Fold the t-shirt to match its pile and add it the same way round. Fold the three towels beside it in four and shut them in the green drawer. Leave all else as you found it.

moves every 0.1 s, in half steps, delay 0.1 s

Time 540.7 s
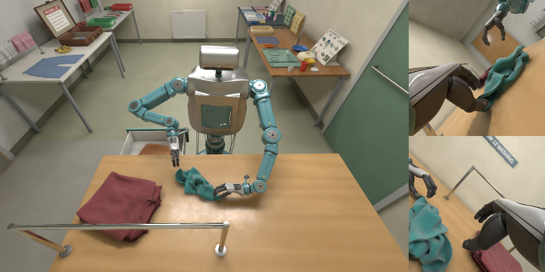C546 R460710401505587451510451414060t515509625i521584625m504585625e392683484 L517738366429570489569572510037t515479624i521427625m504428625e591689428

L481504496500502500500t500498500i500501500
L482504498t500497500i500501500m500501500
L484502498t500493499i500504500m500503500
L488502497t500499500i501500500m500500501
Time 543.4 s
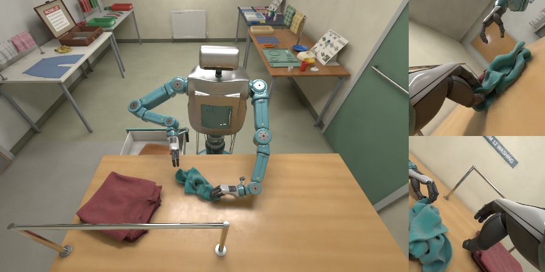C546 R460710401506587451510450414060t515509625i521584625m504585625e392683484 L511740365429569490569572509010t515465624i521441625m504440626e579691428

Lt500495499i500504499m500503499
Lt501490496i500507497m500505498
Lt502482492i499512495m500507497
hold
Lt502484494
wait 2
Li500511496
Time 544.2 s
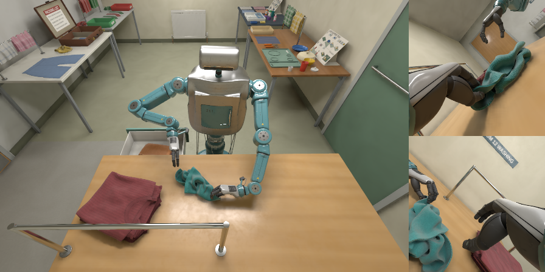C546 R460710401506587451510450414060t515509625i521584625m504585625e392683484 L511740365429569490569572509000t516460623i521445624m504445624e579691428

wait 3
R500498500500498498500 L502490500500498500500t501483493m501505498
R498496500502498496500 L504476502500496500500
R496494500502496496500 L506462503500494500500
R496494500501496494500 L509454505500494500500
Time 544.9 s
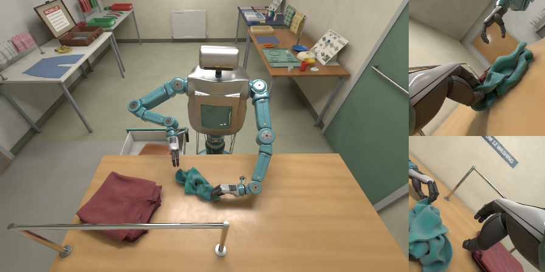C546 R460709401507587451510451414060t515509625i521584625m504585625e392682484 L511738365429570489569572510000t516460623i521445624m504445624e585690427

R496492498503496492500 L509446507500492500500
R496492498505494489500i500501500 L509442509500490502500
R494490499505494489500 L511440511500490502500
R494490499507494489500 L511440511500488500500
